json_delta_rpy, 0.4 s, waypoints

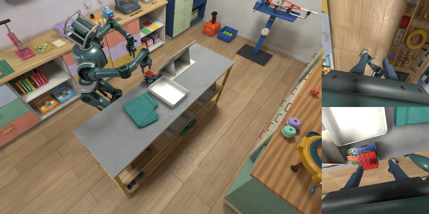R 515 -71 972, 1 2 -100, -78 -63 -2, 74. L 386 259 907, 0 0 -100, 63 -78 0, 42. Base. Camera 464 -1380 2114, 9 60 -80, 99 -14 1

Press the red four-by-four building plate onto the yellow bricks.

{"right": {"position": {"x": -89.2, "y": -58.8, "z": 36.9}, "rotation": {"roll": 0.2, "pitch": 0.5, "yaw": 0.0}, "grip": 0.82}, "left": {"position": {"x": -0.1, "y": -0.1, "z": 0.1}}, "base": {"forward": -0.1, "left": -0.1, "turn_left": 0.0}}
